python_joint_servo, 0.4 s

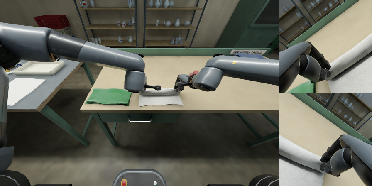R joints 101 96 -101 122 -118 44 -112, 548 -226 857, 19 8 -98, 98 -6 18, 0, tips 15 36 124, 24 51 125, 6 53 126, -13 47 121. L joints 113 51 -100 112 -120 59 -82, 538 -22 858, 20 -10 -98, -98 5 -20, 0, tips 15 -36 124, 24 -51 125, 6 -49 125, -13 -48 121. Torso joints 480. Base. Head 0 45. Camera 131 0 1237, 71 0 -71, 0 -100 0
right.servo_j([1.761, 1.669, -1.770, 2.123, -2.056, 0.775, -1.952])
right.gripper.move(0.000)
right.move_thumb(0.015, 0.036, 0.124)
right.move_index(0.024, 0.051, 0.125)
right.move_middle(0.006, 0.053, 0.126)
right.move_ring(-0.013, 0.047, 0.121)
left.servo_j([1.974, 0.883, -1.750, 1.948, -2.101, 1.030, -1.431])
left.gripper.move(0.000)
left.move_thumb(0.015, -0.036, 0.124)
left.move_index(0.024, -0.051, 0.125)
left.move_middle(0.006, -0.049, 0.125)
left.move_ring(-0.013, -0.048, 0.121)
torso.move(0.480)
base.move(0.000, 0.000, 0.000)
head.move(0.002, 0.787)

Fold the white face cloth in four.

right.servo_j([1.718, 1.724, -1.779, 2.238, -2.186, 0.777, -1.843])
right.move_thumb(0.021, 0.072, 0.106)
right.move_index(0.022, 0.027, 0.113)
right.move_middle(0.006, 0.039, 0.119)
left.servo_j([1.972, 0.853, -1.772, 2.044, -2.190, 1.081, -1.288])
left.move_thumb(0.022, -0.073, 0.105)
left.move_index(0.022, -0.028, 0.113)
left.move_middle(0.006, -0.038, 0.119)
left.move_ring(-0.012, -0.048, 0.121)
